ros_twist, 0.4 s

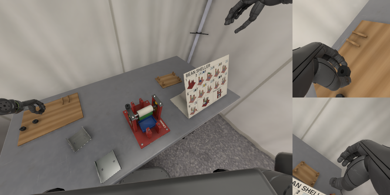R 531 -360 1227, 28 10 -96, 90 33 29, 35, tips 12 15 104, 18 63 105, 3 63 105, -11 64 102, -23 65 92. L 510 589 827, 0 0 -100, -98 -19 0, 18, tips 13 -23 104, 20 -54 105, 4 -54 105, -8 -35 48, -18 -34 43. Base. Camera 130 -7 1337, 64 -6 -77, -9 -100 0

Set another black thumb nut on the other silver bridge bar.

right_twist: {linear: {x: 0.000, y: 0.000, z: 0.000}, angular: {x: 0.00, y: 0.00, z: 0.00}}
right_gripper: {position: 0.035}
right_thumb: {thumb_x: 0.000, thumb_y: 0.000, thumb_z: 0.000}
right_index: {index_x: 0.000, index_y: 0.000, index_z: 0.000}
right_middle: {middle_x: 0.000, middle_y: 0.000, middle_z: 0.000}
right_ring: {ring_x: 0.000, ring_y: 0.000, ring_z: 0.000}
right_little: {little_x: 0.000, little_y: 0.000, little_z: 0.000}
left_twist: {linear: {x: -0.002, y: -0.080, z: 0.035}, angular: {x: 0.00, y: 0.01, z: -0.13}}
left_gripper: {position: 0.004}
left_thumb: {thumb_x: 0.000, thumb_y: 0.000, thumb_z: 0.000}
left_index: {index_x: 0.000, index_y: 0.000, index_z: 0.000}
left_middle: {middle_x: 0.000, middle_y: 0.000, middle_z: 0.000}
left_ring: {ring_x: 0.000, ring_y: -0.003, ring_z: -0.004}
left_little: {little_x: -0.001, little_y: -0.002, little_z: -0.002}
cmd_vel: {linear: {x: 0.000, y: 0.000}, angular: {z: 0.000}}
